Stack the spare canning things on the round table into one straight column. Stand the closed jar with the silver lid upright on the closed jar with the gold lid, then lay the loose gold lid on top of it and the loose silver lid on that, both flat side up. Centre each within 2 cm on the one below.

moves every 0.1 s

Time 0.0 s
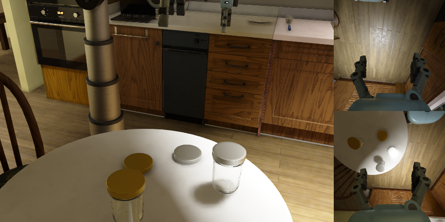C527 R498537429499600500521500598104e430439439 L560584609501600500521500598104e486551624

hold
R500499499
R500499496499500499500
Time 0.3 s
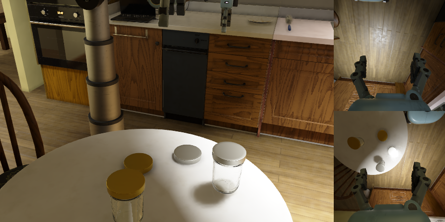C527 R498537429499600500521500598104e430439439 L560584609501600500521500598104e486551624

R501498490499501497500
R501496483498502495500 L499499500
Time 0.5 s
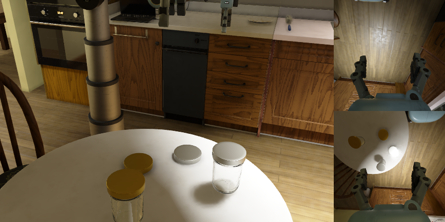C527 R499537428500600499521501598104e429440438 L560584609501600500521500598104e486551624

R501495475497503494500
R501495469496504493500
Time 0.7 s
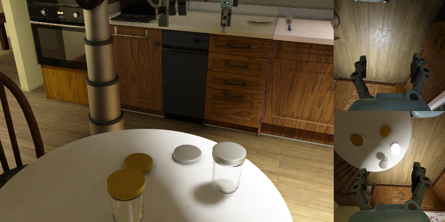C527 R499536422506600497524501597104e425443436 L560584609501600500521500598104e486551624

R501496464495505491500
R499498460494505490500
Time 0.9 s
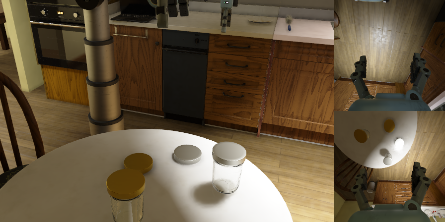C527 R499535414512599493527503596104e420449434 L560584609501600500521500598104e486551624

R497501456494507490500
R495505454494508491500
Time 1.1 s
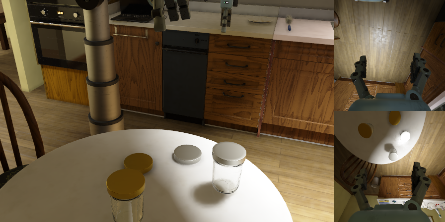C527 R499535405519598489532504595104e414457431 L560584609501600500521500598104e486551624

R495510455495509491500
R495516458495510491500e484556496
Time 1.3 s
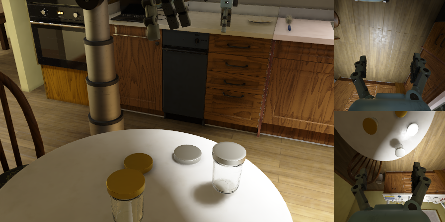C527 R498537395525596485538505592104e410466430 L560584609501600500521500598104e486551624

R495523462495511492500e489563500
R498530468496512493500
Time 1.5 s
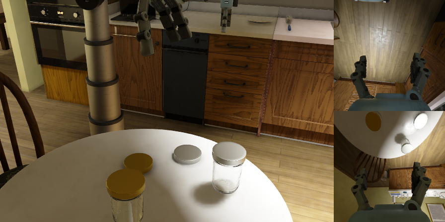C527 R497542387529593480546505589104e407480430 L560584609501600500521500598104e486551624

R502536475497511494500
R507541483498511496500
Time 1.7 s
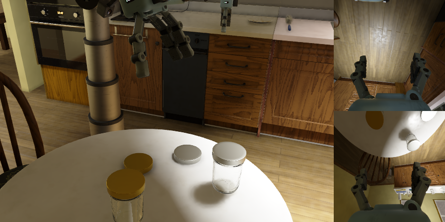C527 R497550381531592476553504584104e408493431 L560584609501600500521500598104e486551624

R512543492500510497500
R518544502501508498500
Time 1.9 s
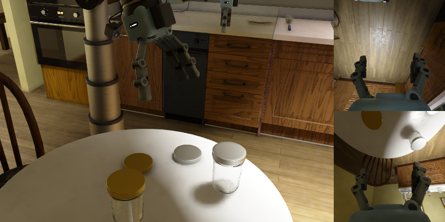C527 R499559379532591474560502580104e413506434 L560584609501600500521500598104e486551624

R523543510501507499500
R528541517501506500500
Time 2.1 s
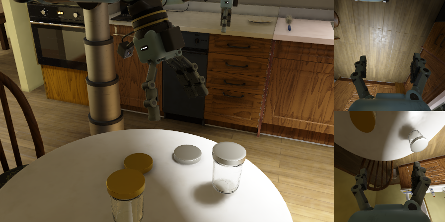C527 R504569381531591474564500577104e419516439 L560584609501600500521499598104e486551624

R531536523501504501500
R533531526502503502500
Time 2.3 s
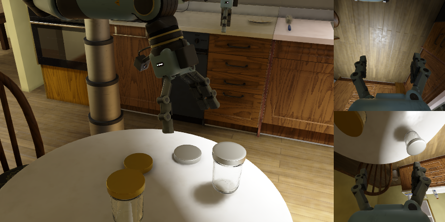C527 R509575384530592474566500575104e427524444 L560584609501600500521499598104e486551624

R532525528502502502500
R530520528501501501500
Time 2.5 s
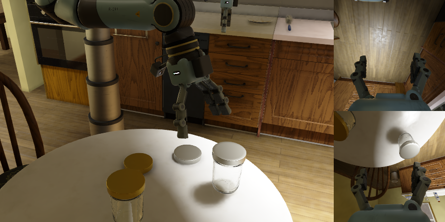C527 R518583392527593476567500574104e435529449 L560584609501600500521499598104e486551624

R527515526501500501500
R522510522501500501500
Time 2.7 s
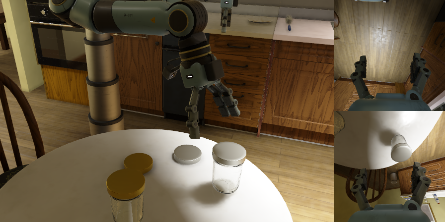C527 R522586396527593476567500574104e441532453 L560584609501600500521499598104e486551624

R517506517501499501500
R511504511
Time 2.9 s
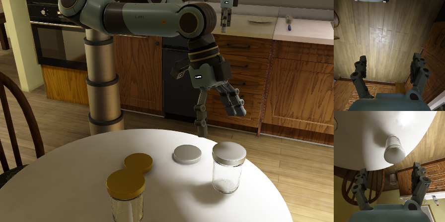C527 R528588402526594477567500574104e445533456 L560584609501600500521500598104e486551624

R505501505500500500500
hold
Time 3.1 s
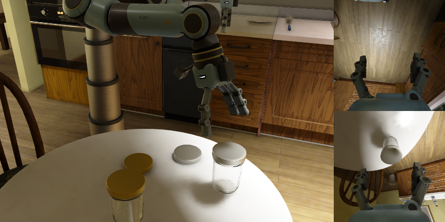C527 R529589403525594477567500574104e446533457 L560584609501600500521500598104e486551624

hold
hold
hold
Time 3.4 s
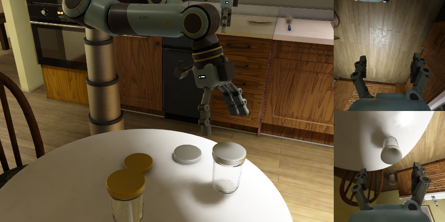C527 R529589403526594477567500574104e446534457 L560584609501600500521500598104e486551624

R498505506
R497513510
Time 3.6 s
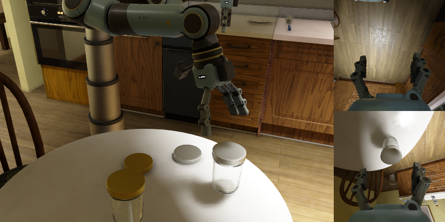C527 R529589404526594477567500574104e446534457 L560584609501600500521500598104e486551624

R502525505
R507534495
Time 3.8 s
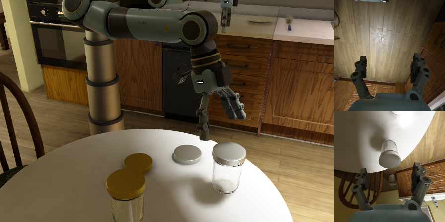C527 R529594405526594477567500574104e446536459 L560584609501600500521500598104e486551624

R509533492
R507527493
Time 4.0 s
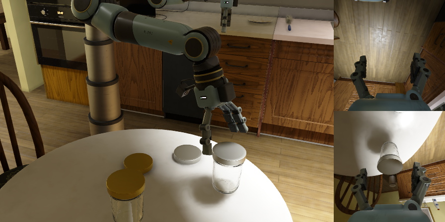C527 R530601404525594478567500574104e452534461 L560584609501600500521500598104e486551624

R505519495
R503512497
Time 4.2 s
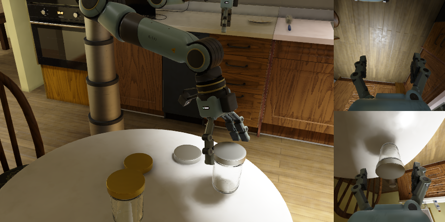C527 R532607403525594478567500574104e456532462 L560584609501600500521500598104e486551624

R502506498
hold
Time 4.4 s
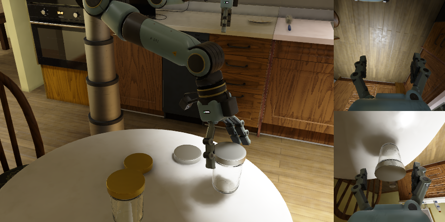C527 R532609402525594477567500575104e458531462 L560584609501600500521500598104e486551624

R500499500
hold
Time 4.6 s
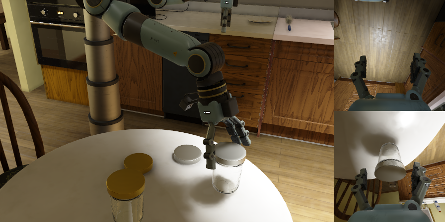C527 R533609402526594477567500575104e458531462 L560584609501600500521500598104e486551624

R499499500500500500460
R500500500500500500460
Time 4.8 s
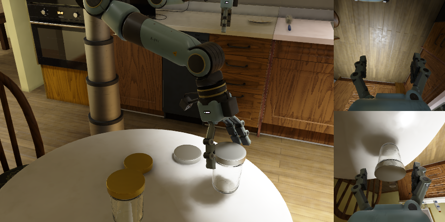C527 R532609402526594477567500575104e458531462 L560584609501600500521500598104e486551624

R500500500500500500460
R500499500500500500464
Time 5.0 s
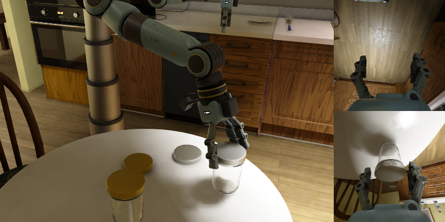C527 R533609402525594477567500575083e458531462 L560584609501600500521500598104e486551624

hold
hold
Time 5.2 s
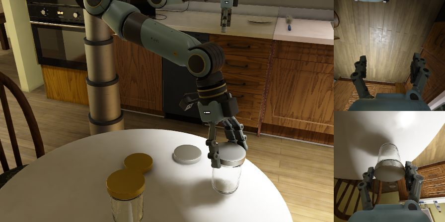C527 R532609402525594477567500575077e458531462 L560584609501600500521500598104e486551624

hold
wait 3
R500498501
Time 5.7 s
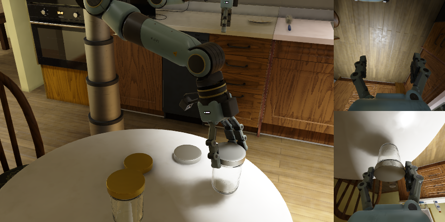C527 R532609402525594477567500575076e458531462 L560584609501600500521500598104e486551624

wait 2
R499498500
hold
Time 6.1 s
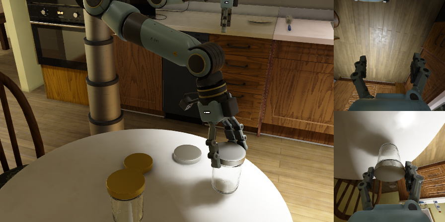C527 R532609402525594477567500575076e458531462 L560584609501600500521500598104e486551624

R499497499
R497489498
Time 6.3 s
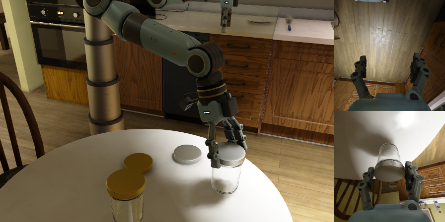C527 R532608402525594478567500575076e458531462 L560584609501600500521500598104e486551624

R493478496500498499500
R483468490500496499500
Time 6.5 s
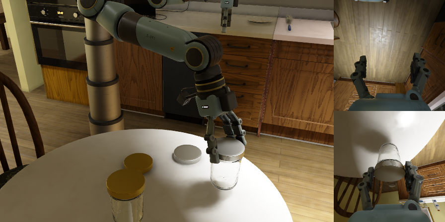C527 R530603401526594478565499576076e455532461 L560584609501600500521500598104e486551624

R472461485500495499500
R466460482500494500500
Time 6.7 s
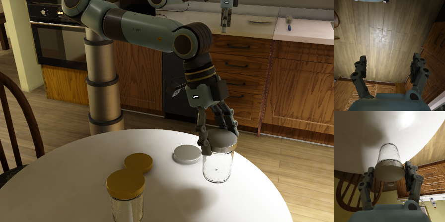C527 R526597398527594479563499577076e446533456 L560584609501600500521500598104e486551624

R464463481500492500500
R463465480500492500500
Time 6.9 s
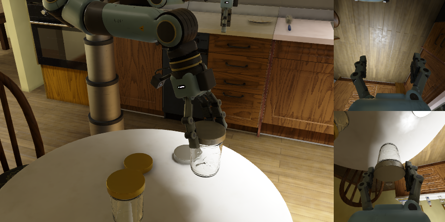C527 R518589394528594481559499581076e437530451 L560584609501600500521500598104e486551624

R460467480500492500500
R457471480499491501500
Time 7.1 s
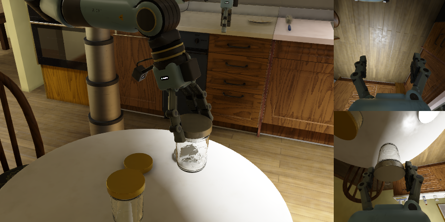C527 R508581388530594483553499585076e428525445 L560584609501600500521500598104e486551624

R455475480499491501500
R453481480500492501500
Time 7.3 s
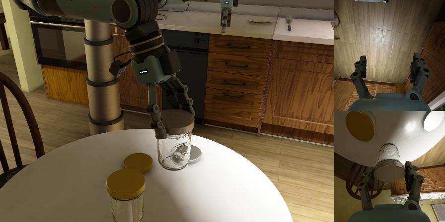C527 R500578384530594484548499588076e418518440 L560584609501600500521500598104e486551624

R451488481500492501500
R454495483499493500500
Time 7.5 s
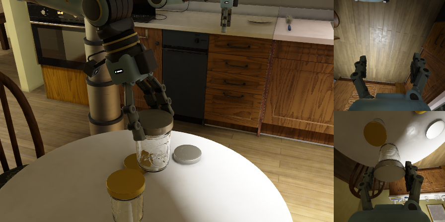C527 R488576379531594486542499591076e410509436 L560584609501600500521500598104e486551624

R460500486499495500500
R471504490499497501500
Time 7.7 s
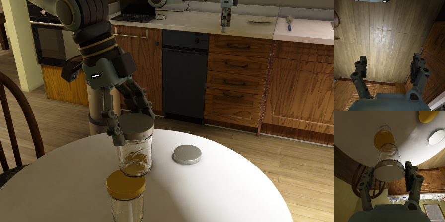C527 R481576377532594487539499592076e404500433 L560584609501600500521500598104e486551624

R482506494499498501500
R491504497
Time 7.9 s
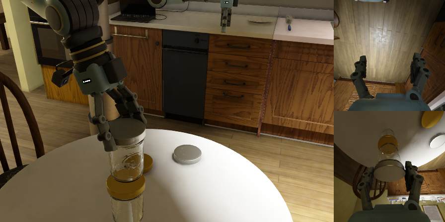C527 R477578375532594487538500593076e403497433 L560584609501600500521500598104e486551624

hold
hold
R500497501
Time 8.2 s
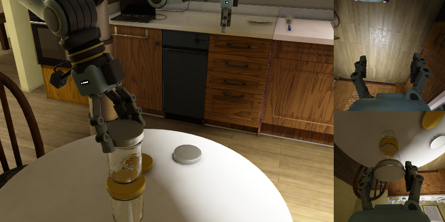C527 R476579375532594487537500593076e403497433 L560584609501600500521500598104e486551624

hold
hold
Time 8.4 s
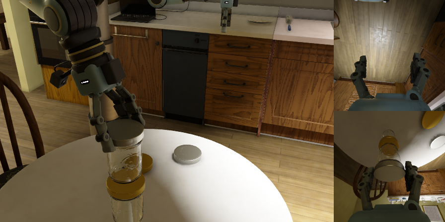C527 R476578375532594487538500593076e403497433 L560584609501600500521500598104e486551624

hold
R499500500
R498503501
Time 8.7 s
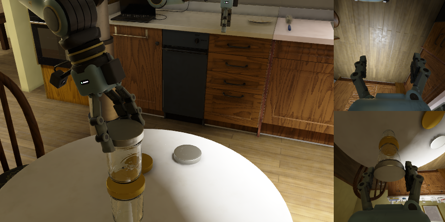C527 R476578375532594487538500593076e403498433 L560584609501600500521500598104e486551624

R497504501
R497503501
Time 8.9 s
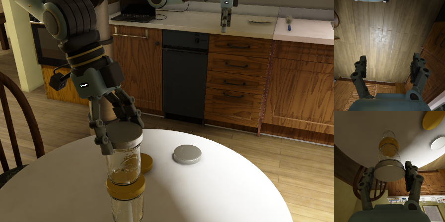C527 R476580375532594487537500593076e403498433 L560584609501600500521500598104e486551624

R498502500
R500503500
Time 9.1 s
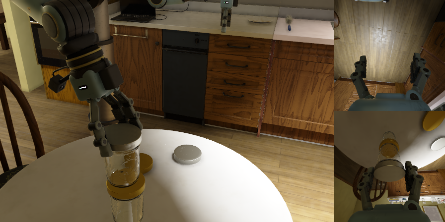C527 R475581375532594487537500593076e403499433 L560584609501600500521500598104e486551624

R500503500
R500503501
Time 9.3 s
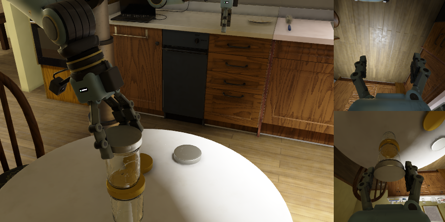C527 R475582375532594487537500593076e403501434 L560584609501600500521500598104e486551624

R499498501
hold
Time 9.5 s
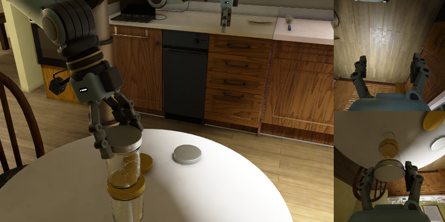C527 R475582375532594487538500593076e403501434 L560584609501600500521500598104e486551624

hold
hold
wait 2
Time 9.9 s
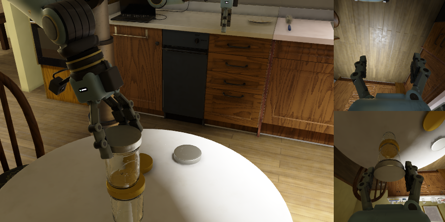C527 R475582375532594487538500593076e403500434 L560584609501600500521500598104e486551624

R500499500500500500528
hold
